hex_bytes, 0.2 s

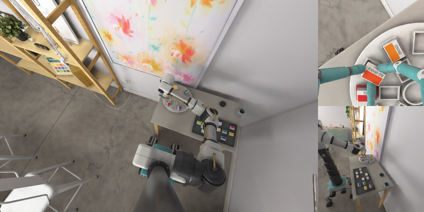R 63 1080 499, 0 100 0, 100 0 10, 25, tips 0 -17 199, 17 10 199, -17 10 199. Base. Camera 1129, 0 93 36, 100 0 0

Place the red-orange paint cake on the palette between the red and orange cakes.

7FB804860800800800F0D800800800800800800800800800800800800
